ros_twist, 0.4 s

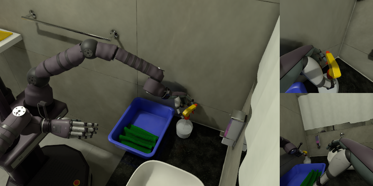R 473 47 287, 45 72 -53, 87 -22 43, 114, tips 15 -24 137, 21 109 141, 4 109 141, -13 110 136, -28 111 118. L 844 417 161, 64 -24 -73, -42 -91 -7, 40, tips 15 -3 140, 15 -82 140, 7 -35 69, -9 -34 61, -22 -33 55. Camera 973 -447 1102, -31 65 -69, 90 43 0

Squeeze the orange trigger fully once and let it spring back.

right_twist: {linear: {x: 0.000, y: 0.000, z: 0.000}, angular: {x: 0.00, y: 0.00, z: 0.00}}
right_gripper: {position: 0.114}
right_thumb: {thumb_x: 0.000, thumb_y: 0.000, thumb_z: 0.000}
right_index: {index_x: 0.000, index_y: 0.000, index_z: 0.000}
right_middle: {middle_x: 0.000, middle_y: 0.000, middle_z: 0.000}
right_ring: {ring_x: 0.000, ring_y: 0.000, ring_z: 0.000}
right_little: {little_x: 0.000, little_y: 0.000, little_z: 0.000}
left_twist: {linear: {x: 0.000, y: 0.001, z: 0.022}, angular: {x: 0.00, y: 0.00, z: 0.00}}
left_gripper: {position: 0.027}
left_thumb: {thumb_x: 0.000, thumb_y: 0.000, thumb_z: 0.000}
left_index: {index_x: 0.000, index_y: 0.000, index_z: 0.000}
left_middle: {middle_x: 0.000, middle_y: -0.007, middle_z: -0.008}
left_ring: {ring_x: 0.000, ring_y: -0.006, ring_z: -0.006}
left_little: {little_x: -0.003, little_y: -0.004, little_z: -0.006}
